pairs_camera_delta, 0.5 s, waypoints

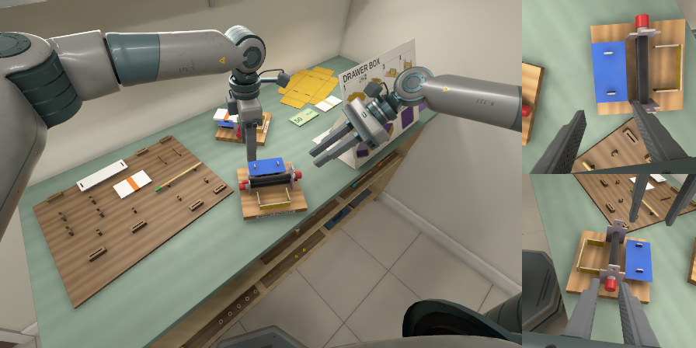R 150 -45 629, -70 55 46, -17 -75 64, 28. L -35 -74 657, 0 65 76, 24 74 -63, 67. Base. Camera 578, 0 -65 -76

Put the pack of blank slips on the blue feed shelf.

R: position x=+0 y=+0 z=+0 | L: position x=-204 y=+30 z=+12 rotation rx=-0.1 ry=-11.7 rz=-14.0 grip=+11
